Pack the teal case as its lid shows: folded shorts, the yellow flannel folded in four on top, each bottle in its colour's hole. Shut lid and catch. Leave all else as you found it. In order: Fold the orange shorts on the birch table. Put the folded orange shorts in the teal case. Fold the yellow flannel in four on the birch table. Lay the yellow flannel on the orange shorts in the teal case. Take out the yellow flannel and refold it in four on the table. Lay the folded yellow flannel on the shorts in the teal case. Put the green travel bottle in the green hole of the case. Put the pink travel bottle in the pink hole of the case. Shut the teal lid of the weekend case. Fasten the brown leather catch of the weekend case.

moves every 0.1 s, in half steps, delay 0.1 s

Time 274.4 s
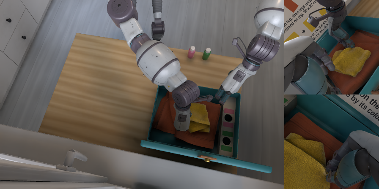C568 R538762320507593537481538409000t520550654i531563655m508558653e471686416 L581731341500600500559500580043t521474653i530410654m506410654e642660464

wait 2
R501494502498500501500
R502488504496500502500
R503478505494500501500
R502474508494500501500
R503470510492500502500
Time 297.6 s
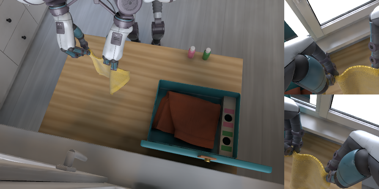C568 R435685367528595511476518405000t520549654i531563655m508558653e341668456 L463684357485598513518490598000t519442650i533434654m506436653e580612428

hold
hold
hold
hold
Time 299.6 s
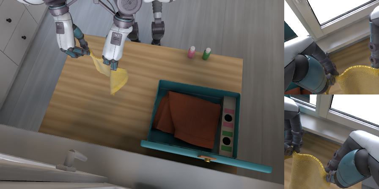C568 R435685367528595511476518405000t520549654i531563655m508558653e341668456 L463684357485598513518490598000t519442650i533434654m506436653e580612428

hold
hold
hold
hold
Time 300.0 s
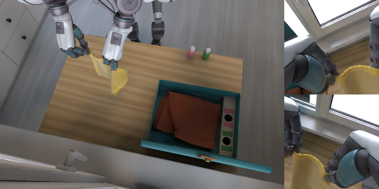C568 R435685367528595511476518405000t520549654i531563655m508558653e341668456 L463684357485598513518490598000t519442650i533434654m506436653e580612428

hold
hold
hold
hold
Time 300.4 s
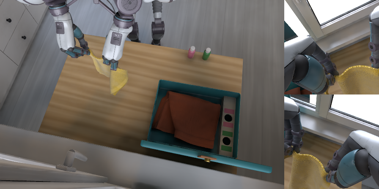C568 R435685367528595511476518405000t520549654i531563655m508558653e341668456 L463684357485598513518490598000t519442650i533434654m506436653e580612428

hold
hold
hold
hold
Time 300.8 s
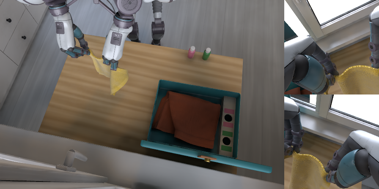C568 R435685367528595511476518405000t520549654i531563655m508558653e341668456 L463684357485598513518490598000t519442650i533434654m506436653e580612428

hold
hold
hold
hold
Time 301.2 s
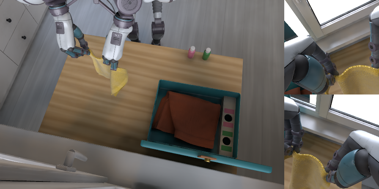C568 R435685367528595511476518405000t520549654i531563655m508558653e341668456 L463684357485598513518490598000t519442650i533434654m506436653e580612428

hold
hold
hold
hold
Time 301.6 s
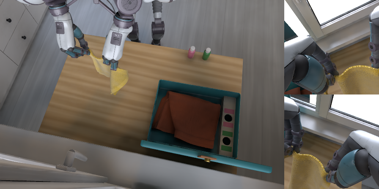C568 R435685367528595511476518405000t520549654i531563655m508558653e341668456 L463684357485598513518490598000t519442650i533434654m506436653e580612428

hold
hold
hold
hold
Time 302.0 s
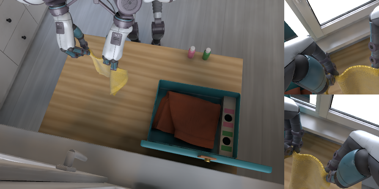C568 R435685367528595511476518405000t520549654i531563655m508558653e341668456 L463684357485598513518490598000t519442650i533434654m506436653e580612428

hold
hold
hold
hold
hold
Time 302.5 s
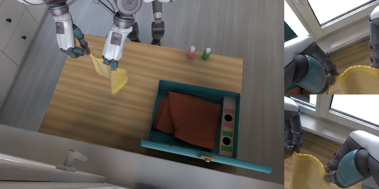C568 R435685367528595511476518405000t520549654i531563655m508558653e341668456 L463684357485598513518490598000t519442650i533434654m506436653e580612428

hold
hold
hold
hold
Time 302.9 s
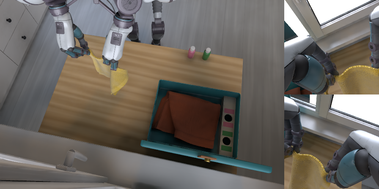C568 R435685367528595511476518405000t520549654i531563655m508558653e341668456 L463684357485598513518490598000t519442650i533434654m506436653e580612428

hold
hold
hold
hold
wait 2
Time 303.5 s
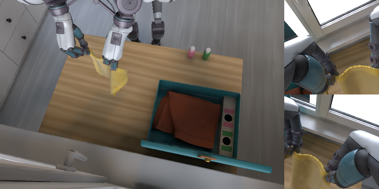C568 R435685367528595511476518405000t520549654i531563655m508558653e341668456 L463684357485598513518490598000t519442650i533434654m506436653e580612428

hold
hold
R493500490 L493500490
R483500480 L485500480
R474502466 L475504468500498500500
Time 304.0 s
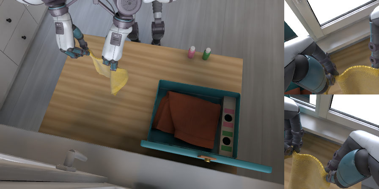C568 R434685366528595511476518405000t520549654i531563655m508558653e341668455 L462684356485598513518490598000t519442650i533434654m506436653e579613428

R467506458 L467506458e458508483
R465508453498498501500 L466508455e452510482
R465510453 L467510454500498500500e454516481
R467512454498498501500 L468512456e454518481
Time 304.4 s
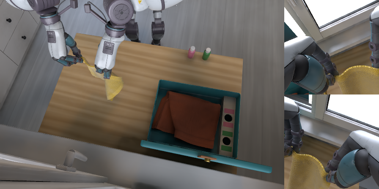C568 R428686358528595511477518404000t520549654i531563655m508558653e342669455 L456686348485598513517489598000t519442650i533434654m506436653e571615424

R470514455 L468514456498498501500e452518482
R469516453500498500500e505498493 L468516456498498501500
R467518454 L471518456
R467518454 L471518456498498501500
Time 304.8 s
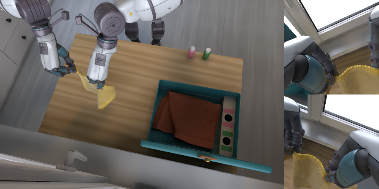C568 R422688350528595511478518404000t520549654i531563655m508558653e343669453 L450688340484598513516489598000t519442650i533434654m506436653e561619420

R470520455497498499500 L471520456
R472522454 L471520456498498501500
R473524456498498501500 L475524456499496498500
R477526456 L476528458e452524491
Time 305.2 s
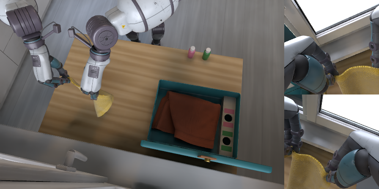C568 R415693339528595512479518404000t520549654i531563655m508558653e345671451 L443693330484598513515489598000t519442650i533434654m506436653e552625417

R477528456500498500500 L479530459498496501500e454524490
R478532457 L480532461
R479538464498498501500 L480536465498498501500
R482544478498498501500 L483544480
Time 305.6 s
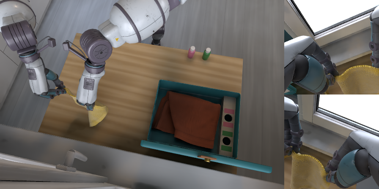C568 R411699330528595513481518404000t520549654i531563655m508558653e348673448 L439699322484598513513489599000t519442650i533434654m506436653e542631414

R487548496 L487548497498498501500
R497542520 L497544520
R507534539e475510531 L505534540e523488502
R512522550e471504535 L512522550
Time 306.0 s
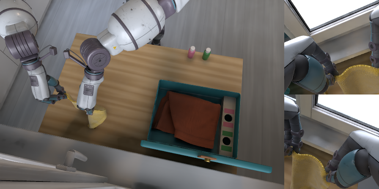C568 R409709331527595512481518403000t520549654i531563655m508558653e348677449 L437708322483598512512490599000t519442650i533434654m506436653e540636413

R514516554 L515514555
R515516555500498500500 L516514557
R514514554 L517514554502500499500
R516514553 L514514554e531478509
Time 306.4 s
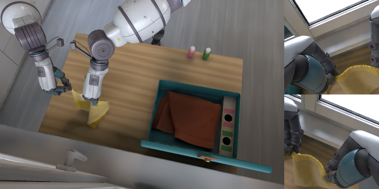C568 R411712341527596511482517403000t520549654i531563655m508558653e342678456 L440712334483598511512491599000t519442650i533434654m506436653e548632414

R514518554 L514516554e527478509
R514520554 L512520554e524482508
R511522553 L513522552
R511524553 L510524551
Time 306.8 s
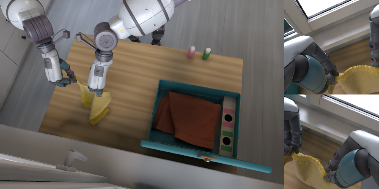C568 R414715351527596511482517403000t520549654i531563655m508558653e337679463 L442715343484598511511491599000t519442650i533434654m506436653e554627416

R510526551 L510526551
R512528550e482498531 L510528551e518494504
R511530548 L510530551e513492504
R511530548 L509530549
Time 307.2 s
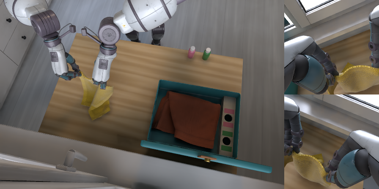C568 R417721363527596512482517403000t520549654i531563655m508558653e333680470 L445721355484598511511490599000t519442650i533434654m506436653e558626417

R511532548 L510534546
R512532545 L511534544
R509534545 L511536544e512504501
R509538543 L510536546502500499500e509504500
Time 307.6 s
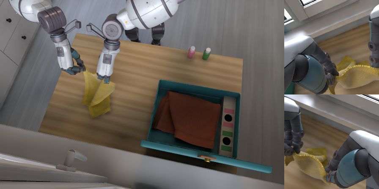C568 R419727372527596512482517403000t520549654i531563655m508558653e330681476 L447728364484598511511490599000t519442650i533434654m506436653e561627417

R509538543 L509536545e508510498
R511538544 L509538545e508510498
R511540544502500499500 L511540544e505514497
R510538542 L509538543e510514497
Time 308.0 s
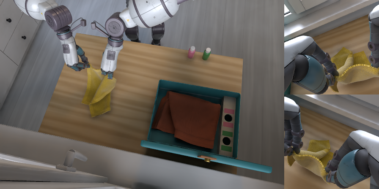C568 R421734380527596512482517403000t520549654i531563655m508558653e327682481 L449734372484598512511490599000t519442650i533434654m506436653e563628417

R510538542 L509538543e507516496
R510538542 L510540542e504518495
R508540541 L510540542e504520495
R508540541 L509542543e506524495
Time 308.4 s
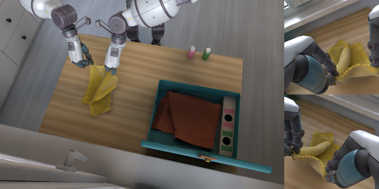C568 R423742389527595512482518403000t520549654i531563655m508558653e326682486 L451742381484598512511490599000t519442650i533434654m506436653e565632416

R508542541 L508542541e504528494
R509538540 L508538541e502522495
R510542542 L509540543e502522495
R510540542 L509540543e502524495
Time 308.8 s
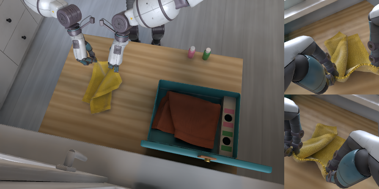C568 R425751399527595512482518403000t520549654i531563655m508558653e324684490 L453751391484598512511490599000t519442650i533434654m506436653e565637415

R509540543 L509540543e504530494
R509538543 L508540541e504530494
R508538541 L508538541
R507534535 L508534534
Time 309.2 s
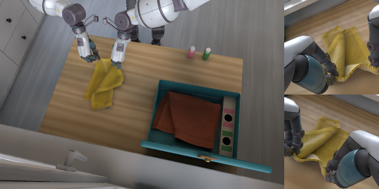C568 R426758406527595512482517403000t520549654i531563655m508558653e323685494 L454758398484598511511490599000t519442650i533434654m506436653e566642414

R505520522 L506520524
R503512514 L502512513e499504498
hold
hold
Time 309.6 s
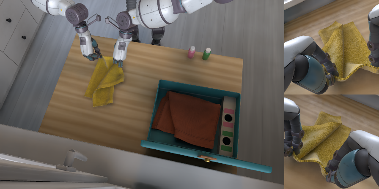C568 R427763412527595512482517403000t520549654i531563655m508558653e323686496 L455763403484598512511490599000t519442650i533434654m506436653e566647413

L501502502
hold
Lt506477489
Lt505485494i496515494m500504498
Lt503499500i497505498m500499500
Lt502514503i498495500m500492501
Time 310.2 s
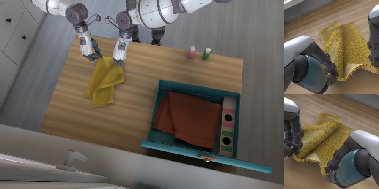C568 R427763412527595512482518403000t520549654i531563655m508558653e323686496 L455763404484598512511490599000t519442650i533434654m506436653e565646413

Lt504516504i499494500m500492501
Lt504518504i499494500
Li499496500m500497501
Lt500502500i500499500
